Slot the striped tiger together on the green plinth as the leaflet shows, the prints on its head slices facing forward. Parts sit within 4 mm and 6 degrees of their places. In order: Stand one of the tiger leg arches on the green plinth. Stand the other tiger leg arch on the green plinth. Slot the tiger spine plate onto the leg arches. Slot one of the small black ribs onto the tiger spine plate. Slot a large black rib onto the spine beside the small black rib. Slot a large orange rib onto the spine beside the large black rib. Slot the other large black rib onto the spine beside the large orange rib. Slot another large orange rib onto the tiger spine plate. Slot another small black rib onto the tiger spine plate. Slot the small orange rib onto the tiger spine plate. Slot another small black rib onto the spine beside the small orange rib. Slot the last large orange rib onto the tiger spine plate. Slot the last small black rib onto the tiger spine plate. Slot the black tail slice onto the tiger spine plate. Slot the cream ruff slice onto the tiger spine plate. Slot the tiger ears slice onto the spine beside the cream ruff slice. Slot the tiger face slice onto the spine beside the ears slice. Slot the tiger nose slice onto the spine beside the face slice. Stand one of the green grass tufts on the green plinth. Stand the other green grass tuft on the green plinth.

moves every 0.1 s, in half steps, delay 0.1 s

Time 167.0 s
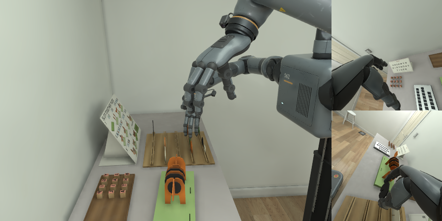C520 R528626527500600500469500405064t517515624i526578625m506613624r482606620e606565600 L524541377500600500585500553096t517513622i529394623m506393625r482393621e619526354

R463500472498538501500
R465502469498538501500
R467502469501538502500
R468500466501538502500
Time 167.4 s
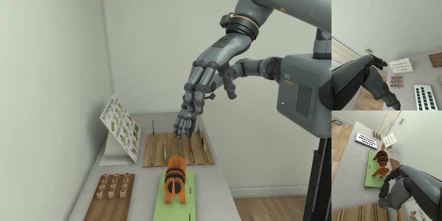C520 R520626521500600500443500418064t517515624i526578625m506613624r482606620e601570598 L524541378500600500585500553096t517513622i529394623m506393625r482393621e619526354

R471500463500538500500
R475500462500538500500
R477500461501538502500
R478500459499536503500
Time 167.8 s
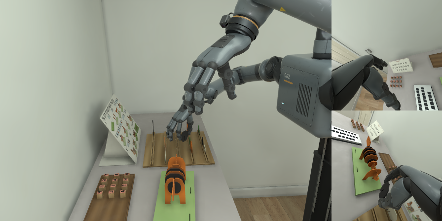C520 R514626513500600500422500437064t517515624i526578625m506613624r482606620e595580593 L524541378500600500585500553096t517513622i529394623m506393625r482393621e619526354

R482500458499536503500
R484500457500538500500
R486500456500538500500
R488500456500538500500
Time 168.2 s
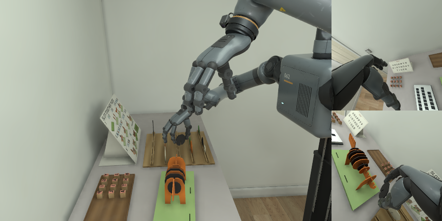C520 R509626504500600500408500462064t517515624i526578625m506613624r482606620e587590585 L524541378500600500585500553096t517513622i529394623m506393625r482393621e619526354

R491500454500538500500
R491500454501536502500
R491502454501536502500
R491504454500538500500
